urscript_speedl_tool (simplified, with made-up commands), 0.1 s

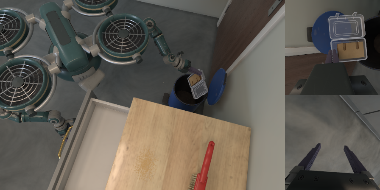R -437 1201 172, 11 94 -33, 15 -34 -93, 80. L 358 1097 555, 88 44 -20, -47 88 -10, 1. Camera 1643, 0 94 35, 100 0 0

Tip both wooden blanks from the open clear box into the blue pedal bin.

right: speedl(in_tool([0.000, 0.000, 0.000, 0.00, 0.00, 0.00]), a=5)
right: rq_move(0)
left: speedl(in_tool([0.035, -0.017, 0.055, 0.66, 0.16, 0.35]), a=5)
left: rq_move(255)
